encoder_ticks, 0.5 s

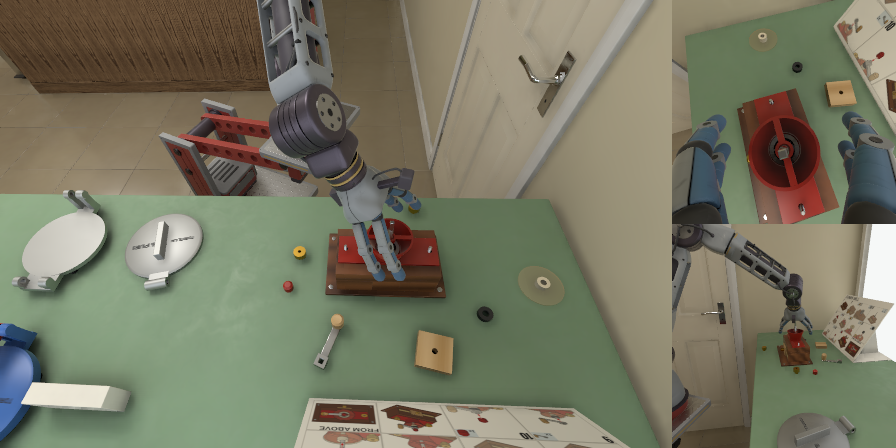R joints 54 18 104 43 48 1, 751 -392 132, 56 9 -82, 15 -99 0, 126, tips 19 -73 147, 18 74 147, -18 73 146, -18 -74 146. Torso joints 300. Camera 808 -699 593, -29 50 -81, 89 45 -4
2666,2258,3237,2532,2599,2055,126,19,-73,147,18,74,147,-18,73,146,-18,-74,146,300

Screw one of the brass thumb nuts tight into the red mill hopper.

2625,2197,3185,2406,2674,2138,97,19,-56,147,18,55,147,-18,53,147,-18,-54,147,300
